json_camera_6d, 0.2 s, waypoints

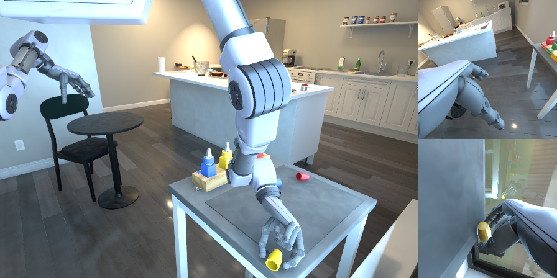R 158 285 578, -42 83 -37, 84 20 -51, 42, tips 15 18 124, 23 75 125, 5 75 125, -11 40 66, -27 38 59. L -524 -168 969, 29 93 23, -49 35 -80, 96, tips 15 12 123, 26 -105 124, 5 -106 125, -16 -106 122, -40 -102 103. Base. Camera 1347, 1 -93 -37
{"right": {"position": [0.158, 0.285, 0.578], "rotation": [0.345, 0.521, 0.781, 0.838, 0.202, -0.506], "gripper": 0.042, "thumb": [0.015, 0.018, 0.124], "index": [0.023, 0.075, 0.125], "middle": [0.005, 0.075, 0.125], "ring": [-0.011, 0.040, 0.066], "little": [-0.027, 0.038, 0.059]}, "left": {"position": [-0.524, -0.168, 0.969], "rotation": [0.821, -0.117, -0.558, -0.493, 0.348, -0.798], "gripper": 0.096, "thumb": [0.015, 0.012, 0.123], "index": [0.026, -0.105, 0.124], "middle": [0.005, -0.106, 0.125], "ring": [-0.016, -0.106, 0.122], "little": [-0.040, -0.102, 0.103]}, "base": [0.000, 0.000, 0.000]}

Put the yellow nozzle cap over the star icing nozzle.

{"right": {"position": [0.158, 0.284, 0.577], "rotation": [0.346, 0.520, 0.781, 0.838, 0.202, -0.506], "gripper": 0.036, "thumb": [0.015, 0.021, 0.124], "index": [0.023, 0.071, 0.125], "middle": [0.005, 0.071, 0.125], "ring": [-0.011, 0.040, 0.066], "little": [-0.027, 0.038, 0.059]}, "left": {"position": [-0.524, -0.167, 0.969], "rotation": [0.821, -0.117, -0.558, -0.493, 0.348, -0.798], "gripper": 0.096, "thumb": [0.015, 0.012, 0.123], "index": [0.026, -0.105, 0.124], "middle": [0.005, -0.106, 0.125], "ring": [-0.016, -0.106, 0.122], "little": [-0.040, -0.102, 0.103]}, "base": [0.000, 0.000, 0.000]}
